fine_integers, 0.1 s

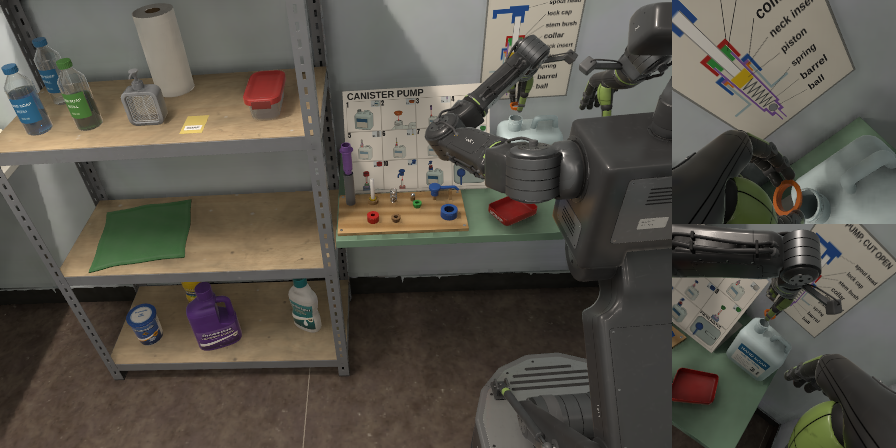R 281 2 1078, 0 0 -100, 100 0 0, 96, tips 15 -12 123, 21 106 124, 4 106 125, -13 107 122, -28 104 102. L 580 74 961, 1 0 -100, -100 7 -1, 30, tips 15 -24 124, 23 -69 125, 6 -71 125, -10 -43 56, -22 -42 51. Base. Camera -790 558 1742, 76 3 -65, -3 -100 -9
28061,237,107833,-22175,-22191,-27,9600,1498,-1204,12307,2111,10565,12424,396,10633,12532,-1254,10669,12162,-2815,10437,10222,58044,7433,96078,-21423,22886,-16,3038,1521,-2428,12404,2349,-6878,12538,589,-7052,12512,-988,-4288,5613,-2186,-4156,5062,0,0,0

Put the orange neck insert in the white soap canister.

28066,235,107828,-22183,-22194,-26,9600,1492,-1200,12307,2112,10562,12425,393,10631,12533,-1256,10666,12164,-2815,10434,10224,57969,7223,94960,-21465,22930,-119,1551,1529,-3161,12311,2306,-6618,12492,590,-6544,12415,-999,-4310,5609,-2150,-4159,5052,-6,19,1
